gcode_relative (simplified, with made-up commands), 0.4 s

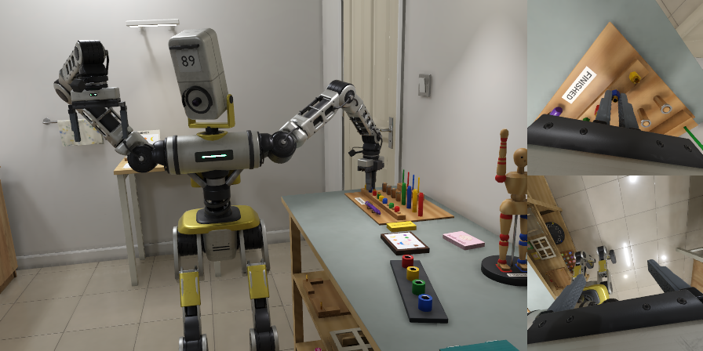R 282 -289 398, 0 0 -100, 0 -100 0, 110. L -195 625 50, 0 0 -100, -51 86 0, 13. Base. Camera 1481 -11 559, -96 11 -24, 13 99 -5

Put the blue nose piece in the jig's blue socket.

T2 G91 G1 X36.8 Y11.0 Z46.3 A0.1 B0.0 C-1.6 S0.2
